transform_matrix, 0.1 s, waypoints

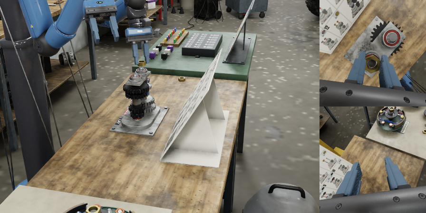R 459 -390 401, 43 -59 -68, -82 -58 0, 48. L 473 -116 236, 17 -29 -94, -86 -50 0, 29. Base. Camera 948 -1503 734, -26 87 -43, 96 27 -2
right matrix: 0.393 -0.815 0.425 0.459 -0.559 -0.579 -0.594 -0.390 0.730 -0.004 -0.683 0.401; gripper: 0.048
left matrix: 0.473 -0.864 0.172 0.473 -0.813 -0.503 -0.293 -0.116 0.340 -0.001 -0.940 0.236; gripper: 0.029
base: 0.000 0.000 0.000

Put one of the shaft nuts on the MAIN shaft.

right matrix: 0.396 -0.811 0.430 0.459 -0.557 -0.585 -0.590 -0.390 0.730 -0.006 -0.683 0.402
left matrix: 0.479 -0.861 0.172 0.471 -0.811 -0.509 -0.289 -0.114 0.336 -0.001 -0.942 0.226; gripper: 0.000
base: 0.000 -0.001 0.000
